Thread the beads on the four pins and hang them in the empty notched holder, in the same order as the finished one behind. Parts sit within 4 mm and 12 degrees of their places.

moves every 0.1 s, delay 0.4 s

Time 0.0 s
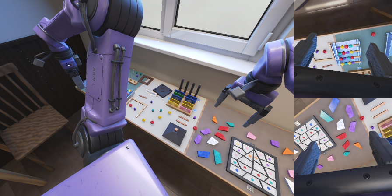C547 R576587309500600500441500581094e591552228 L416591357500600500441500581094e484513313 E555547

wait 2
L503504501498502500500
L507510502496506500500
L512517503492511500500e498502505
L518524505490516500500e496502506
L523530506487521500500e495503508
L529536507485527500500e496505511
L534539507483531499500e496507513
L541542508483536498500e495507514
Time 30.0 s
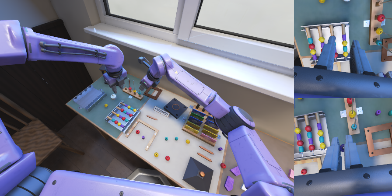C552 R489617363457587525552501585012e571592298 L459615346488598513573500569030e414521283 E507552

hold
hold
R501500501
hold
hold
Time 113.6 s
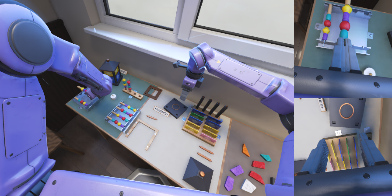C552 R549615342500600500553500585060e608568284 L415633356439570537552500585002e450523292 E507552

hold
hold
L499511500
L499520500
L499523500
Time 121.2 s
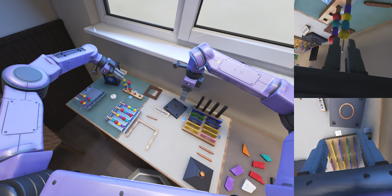C552 R549615342500600500553500585060e608568284 L460625386567574498503500600002e412561307 E507552

L500481500
L500476500
L499479499500500501500
L495490498502502507500
L490501496504504514500
L487508495506506519500
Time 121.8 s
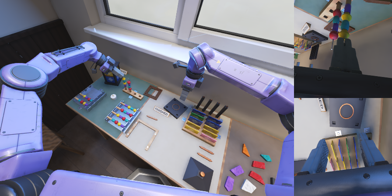C552 R549615342500600500553501585060e608568283 L460620386567574498503500600002e411559307 E507552

L486510495507506521500
L485510495507506522500
L485509495506506522500
L484509495506506521500
L485508496506506521500
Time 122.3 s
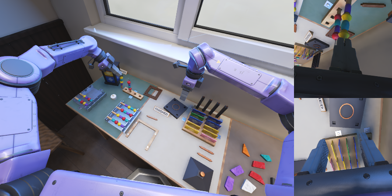C552 R549615342500600500553501585060e608568283 L457619385554584499508496600002e412554305 E507552

L484508496507506521500
L485507496507506521500e512484496
L484508495506506521500
L484508496506506521500
L484507496506506521500
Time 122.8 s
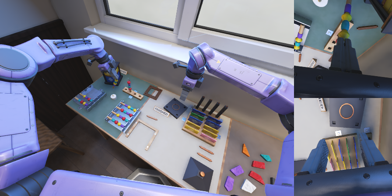C552 R549615342500600500553501585060e608568284 L450623383524597504519491598002e416545304 E507552

L485506496507506521500
L485506496507505521500
L485506496507505521500
L485506496506505521500
L485505496506506521500
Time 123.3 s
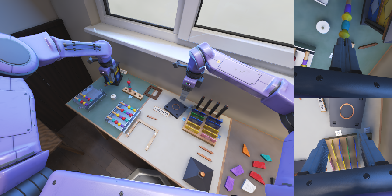C552 R549615342500600500553501585060e608568284 L443626381493599513531490594002e422538302 E507552

L485505496506506522500
L485504496506506521500
L485504496507506521500
L485504496506506520500
L481510493506505518500e532505500
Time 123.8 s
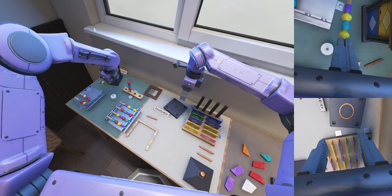C552 R549615342500600500553501585060e608568284 L436629379462589525543493590002e437531300 E507552

L476516490504504514500e525508502
L475525488503502508500e516512505
L478529489501501504500
L486523492
hold
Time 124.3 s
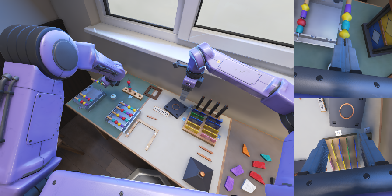C552 R549615343500600500553501585060e608568284 L428633377441572537552499586002e452533300 E507552

hold
hold
L501510499
L500520499
L500523499
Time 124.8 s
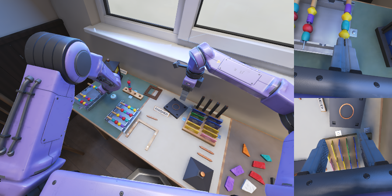C552 R549615342500600500553501585060e608568283 L422641374439569538553500585002e455536302 E507552

L500516500
hold
L500502500500499500528
L500500500
hold
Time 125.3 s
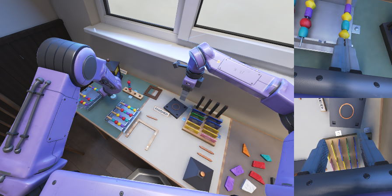C552 R549615342500600500553501585060e608568283 L422648374439569538553500585002e457541304 E507552

hold
L500499500
L498491501
L495484503
L484486510
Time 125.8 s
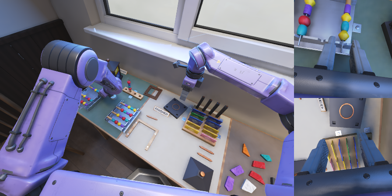C552 R549615342500600500553500585060e608568284 L422648374438569537552500586030e457542304 E507552

L475496515
L471509517
L475517515
L485514509
L494507504
